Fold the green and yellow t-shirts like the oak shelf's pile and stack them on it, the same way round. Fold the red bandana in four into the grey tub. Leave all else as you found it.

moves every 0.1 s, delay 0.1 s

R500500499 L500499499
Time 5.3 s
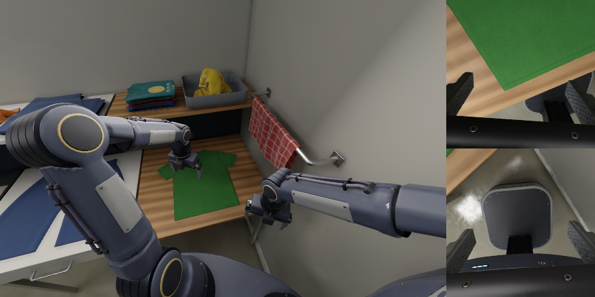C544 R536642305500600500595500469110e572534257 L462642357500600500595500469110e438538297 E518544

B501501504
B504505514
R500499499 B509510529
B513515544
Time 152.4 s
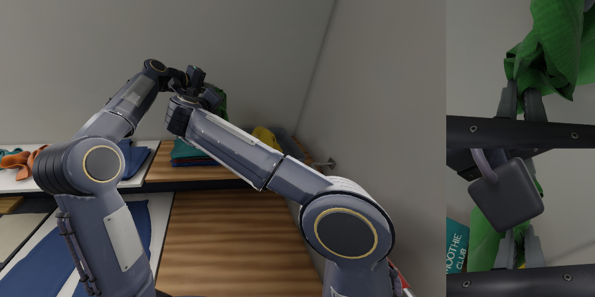C536 R494547383525524594564423503007e540549280 L494542409574534558459591498007e443542299 E517536

Le489505504
Le489505504
Le489505505
Le489506505
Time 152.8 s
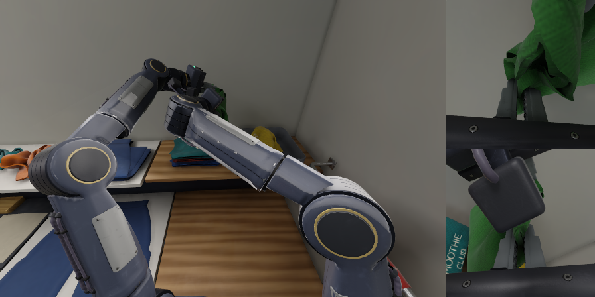C536 R494546383525524594564423503007e540549280 L494542409574534559459591498007e438544300 E517536

Le489506506
Le489507506
Le490507506
Le490508507
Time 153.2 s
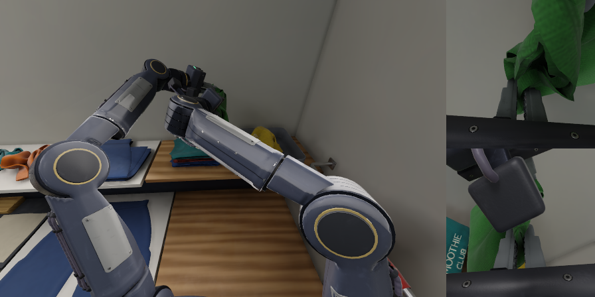C536 R494547383525524594564423503007e541549280 L494542409574534559459591498007e433546301 E517536

Le490508507
hold
hold
hold
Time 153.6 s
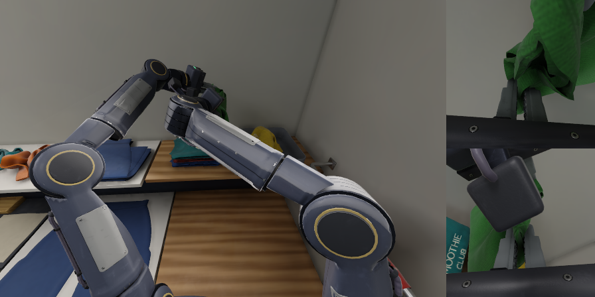C536 R494547383525524594564423503007e541548280 L494542409573534559459591498007e430549303 E517536

hold
R493502499500506500500 L498502498500506501500e496509512
R486506499500511500500 L495506499500511501500
R485514499500510500500 L492514500500510501500
R493518498501507500500 L497517498501506502500
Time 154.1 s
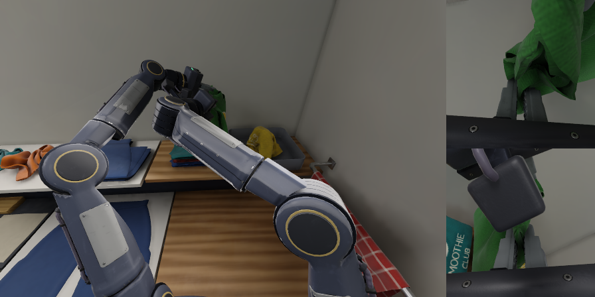C536 R490549383533525591564423497007e533552282 L492544409578535551458591502007e428552307 E517536

R498517497 L500517496501503502500
R496515496 L497515497500502502500
R489512497 L488512498499502502500
R483510498 L480510498499502502500
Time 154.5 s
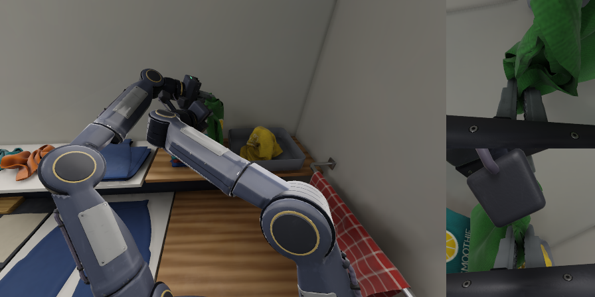C536 R488556382537524590564424494007e529555284 L490551409580537548456590504007e426553308 E517536

R480507498500499500500 L476508498499501502500
R481507497 L475508497499501502500
R482507496501499500500 L478508497499501502500
R484509497501499499500 L480509497499502502500
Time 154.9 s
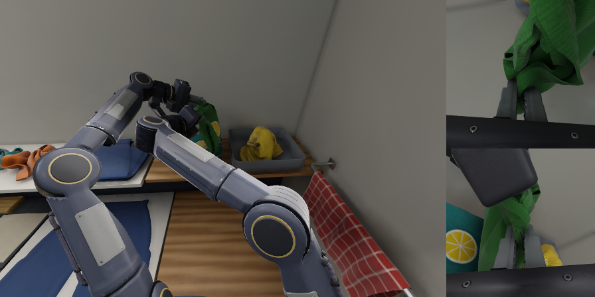C536 R481559382536525590564424495007e523558284 L482555408580540546454589504007e423555307 E517536

R484509497 L481511498
R484510498500498498500 L481512498499501502500
R485511497 L481512497499501502500
R487511497500499499500 L483513497498501502500
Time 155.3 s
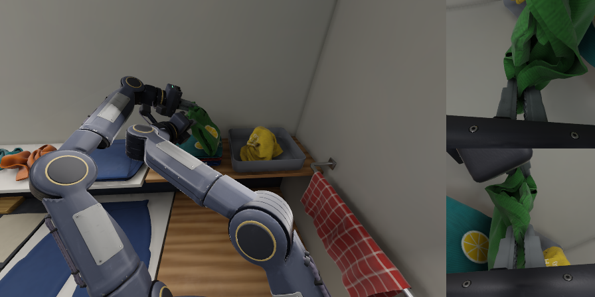C536 R473564382535524591563422496007e517562285 L472560408579543543451587503007e420556307 E517536

R487512497500498499500 L484514498
R488513498500498498500 L485515498499501502500
R490514498500498498500 L486516497499501502500
R491516498501498497500 L487518498498501503500
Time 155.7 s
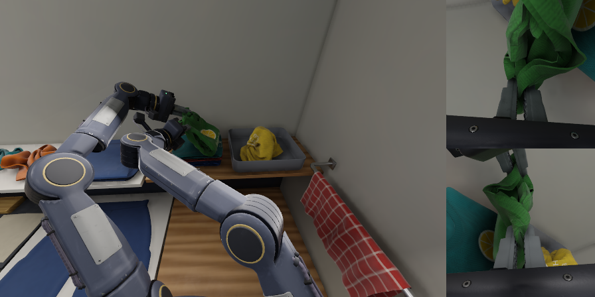C536 R467570381533523591561421498007e514565285 L465567408579545541450586502007e417558307 E517536

R492516498501497497500 L487520498498500503500
R493517498500497497500 L488520498498500503500
R495517498500498497500 L490519497498500503500
R495518498500498497500 L491520497498500503500
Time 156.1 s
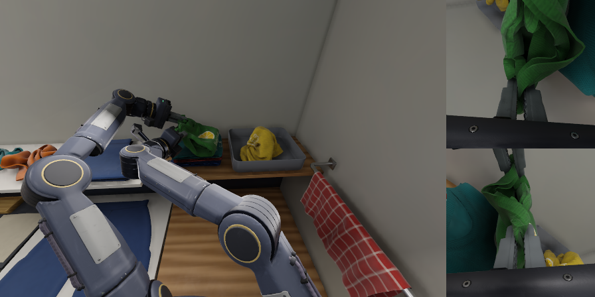C536 R463577381530522593558419500007e513567286 L460575408577549540446584500007e415560307 E517536

R496519498500497496500 L492521498499500503500
R498517498500497496500 L493521498499500503500e493506500
R500510498500498497500 L497513498499500502500e494506501
R500503498 L500504498
